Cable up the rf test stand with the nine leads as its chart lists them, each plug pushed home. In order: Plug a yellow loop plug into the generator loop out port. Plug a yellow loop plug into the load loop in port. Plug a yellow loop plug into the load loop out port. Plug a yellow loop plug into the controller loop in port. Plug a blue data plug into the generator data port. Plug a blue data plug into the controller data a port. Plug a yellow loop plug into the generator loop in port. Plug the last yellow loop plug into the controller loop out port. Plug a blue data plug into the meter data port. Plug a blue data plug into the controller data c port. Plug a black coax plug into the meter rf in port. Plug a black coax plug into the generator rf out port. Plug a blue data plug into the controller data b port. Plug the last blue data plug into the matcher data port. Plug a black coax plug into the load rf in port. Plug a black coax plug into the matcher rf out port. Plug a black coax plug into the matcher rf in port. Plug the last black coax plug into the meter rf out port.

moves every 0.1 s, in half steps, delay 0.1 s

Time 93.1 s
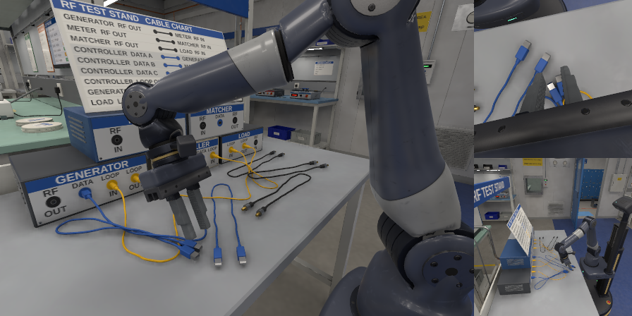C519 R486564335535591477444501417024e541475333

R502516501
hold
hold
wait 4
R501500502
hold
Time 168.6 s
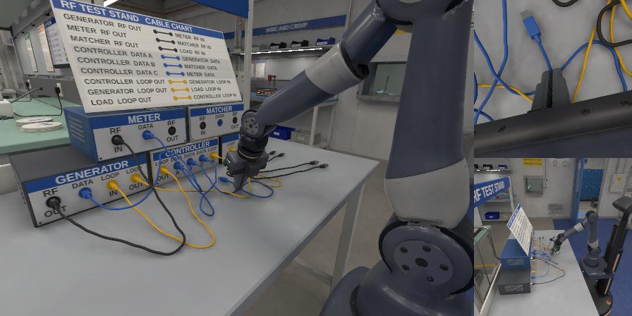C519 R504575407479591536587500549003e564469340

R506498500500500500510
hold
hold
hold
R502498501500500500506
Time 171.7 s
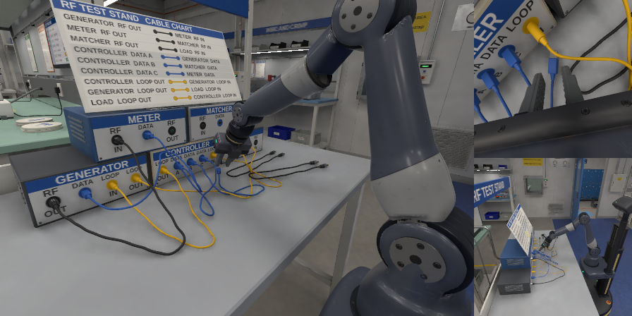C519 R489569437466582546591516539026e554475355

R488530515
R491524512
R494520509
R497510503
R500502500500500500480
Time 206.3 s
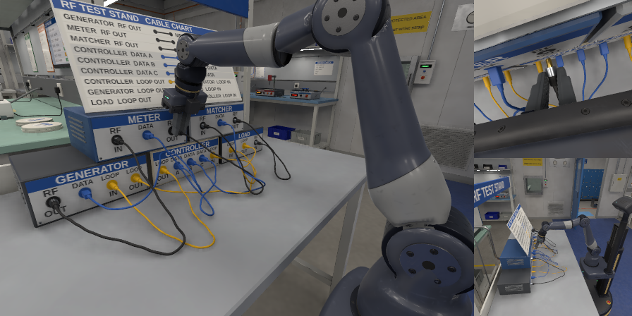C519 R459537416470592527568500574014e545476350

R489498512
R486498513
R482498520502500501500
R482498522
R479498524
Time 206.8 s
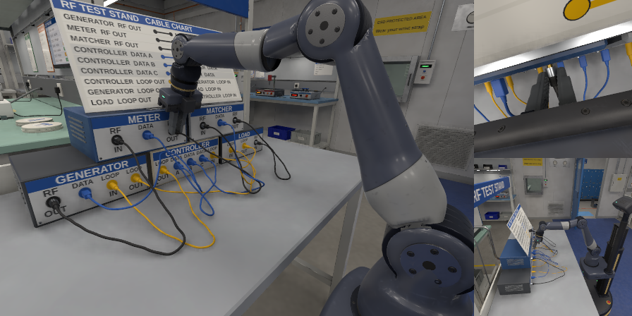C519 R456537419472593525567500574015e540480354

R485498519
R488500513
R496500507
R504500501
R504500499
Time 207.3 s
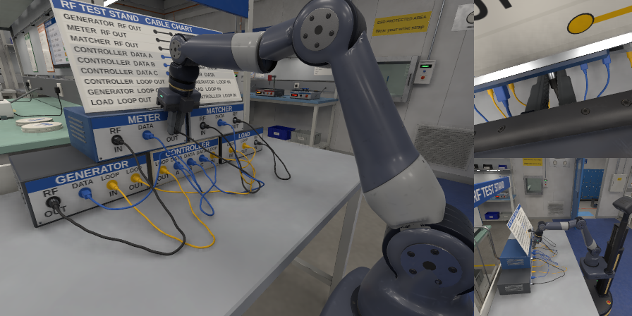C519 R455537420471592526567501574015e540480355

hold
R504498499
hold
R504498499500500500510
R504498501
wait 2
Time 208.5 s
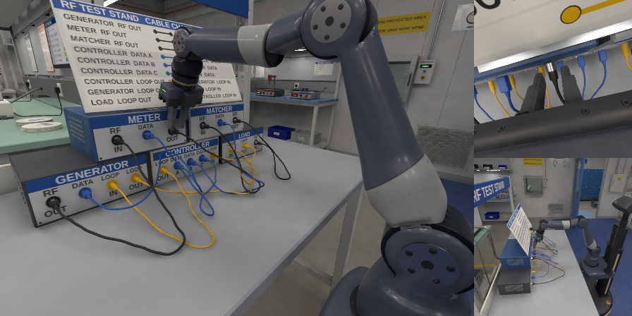C519 R458532418471592526567500574024e542478353

R584464423495500495500
R593484415492500490508
R594492411490500489500
R593492413490500489526
R593494415490500489500
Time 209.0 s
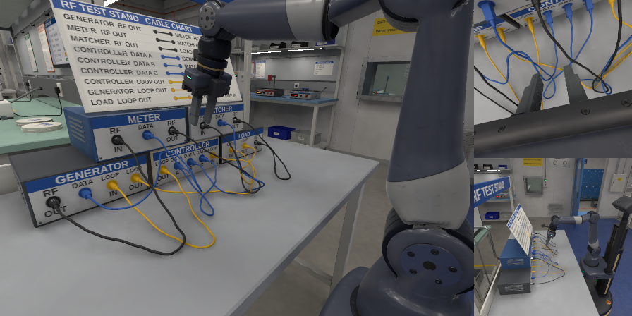C519 R481525396477595521567500574037e561469337

R590496416488500489533
R585496419490500489500
R582494424490500489526
R565494441492500492500
R543498462493500494500
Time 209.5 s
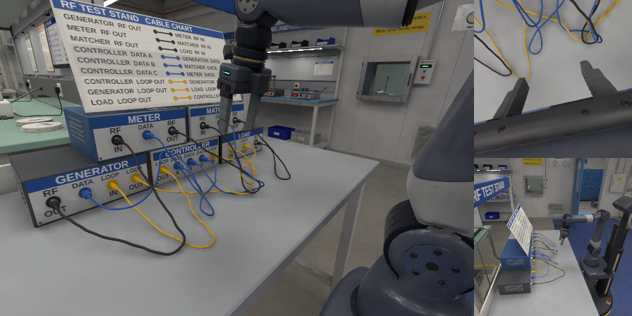C519 R504524375485598513567500574082e582466323

R522500481
hold
hold
hold
hold
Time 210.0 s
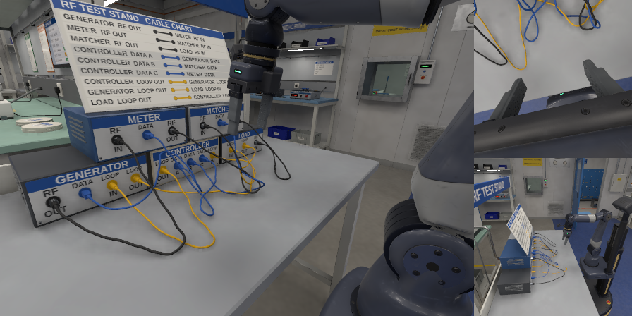C519 R508524371487599511567500574085e586467320

hold
hold
R499500502
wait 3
R502500501
hold
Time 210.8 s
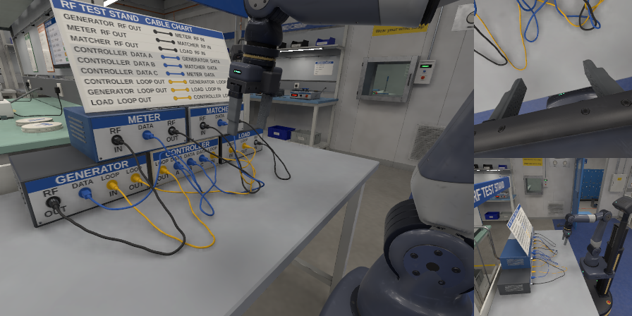C519 R508524372487599511567500574085e586467320

hold
hold
hold
hold
hold
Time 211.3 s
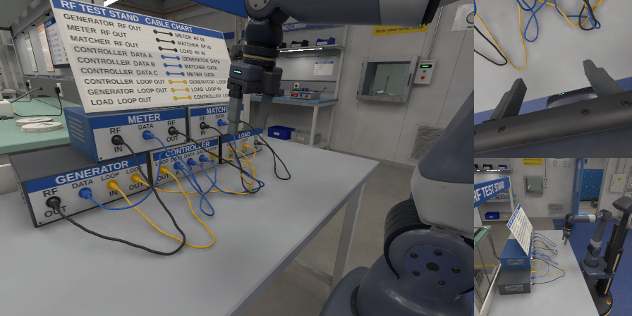C519 R508524372487599511567500574085e586467320

done
